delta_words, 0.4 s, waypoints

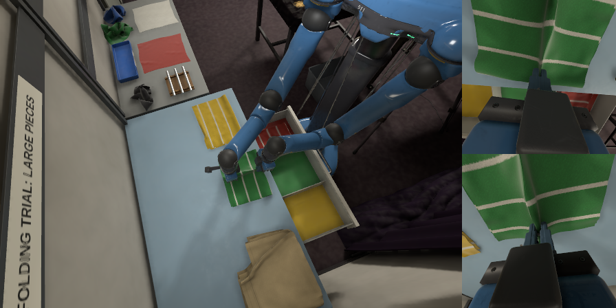R -42 989 320, 0 100 0, 28 0 -96, 11. L 99 986 362, -21 98 -6, -27 0 96, 3. Base. Camera 1826, -4 91 41, 100 4 0

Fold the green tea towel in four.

R up 28 away 1 tipaway 0 close 5 L up 28 away 1 tipaway 0 open 1 B500500500
